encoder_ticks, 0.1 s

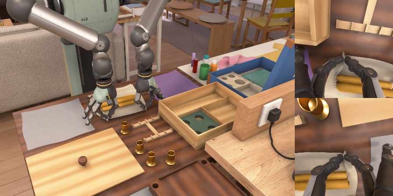R joints 107 25 -126 95 -60 12 -103, 555 -161 829, 1 0 -100, -15 -99 0, 0, tips 0 -9 146, 23 91 139, 0 7 147, -23 92 137. L joints 105 1 -126 76 -58 22 -104, 586 9 831, 0 -1 -100, 0 -100 1, 0, tips 0 10 145, 23 -92 138, 0 -7 147, -23 -92 137. Torso joints 675. Base. Camera 1393 -515 1505, -70 46 -55, 55 83 0
3267,2334,618,3132,1363,2190,880,0,0,-9,146,23,91,139,0,7,147,-23,92,137,3239,2061,620,2909,1384,2300,867,0,0,10,145,23,-92,138,0,-7,147,-23,-92,137,675,0,0,2048

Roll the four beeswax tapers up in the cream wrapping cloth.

3287,2353,626,3184,1356,2161,907,1,0,6,138,23,87,141,0,-16,135,-23,85,141,3264,2090,636,2979,1385,2260,890,0,0,-4,138,23,-85,142,0,14,136,-23,-85,141,675,0,0,2048
